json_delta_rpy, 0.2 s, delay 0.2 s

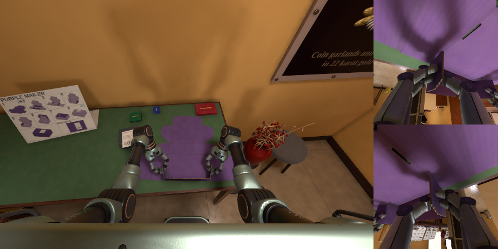R 396 -128 56, -45 34 -82, -57 -82 -3, 0, tips 0 -6 145, 12 6 145, -12 13 147. L 397 130 57, -45 -34 -83, 56 -83 4, 0, tips 0 9 145, 12 -4 145, -12 -11 147. Base. Head 0 53. Camera 128 0 817, 60 0 -80, 0 -100 0

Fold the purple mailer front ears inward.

{"right": {"position": {"x": 2.4, "y": 1.0, "z": 1.5}, "rotation": {"roll": 0.2, "pitch": -0.7, "yaw": 0.4}, "grip": 0.02, "thumb": {"thumb_x": 0.0, "thumb_y": 0.7, "thumb_z": -0.5}, "index": {"index_x": 0.0, "index_y": -1.1, "index_z": -0.1}, "middle": {"middle_x": 0.0, "middle_y": -0.6, "middle_z": 0.2}}, "left": {"position": {"x": 2.0, "y": -1.0, "z": 2.2}, "rotation": {"roll": -0.7, "pitch": -0.7, "yaw": -0.4}, "grip": 0.02, "thumb": {"thumb_x": 0.0, "thumb_y": -1.5, "thumb_z": -0.4}, "index": {"index_x": 0.0, "index_y": 1.3, "index_z": -0.1}, "middle": {"middle_x": 0.0, "middle_y": 1.7, "middle_z": 0.1}}}
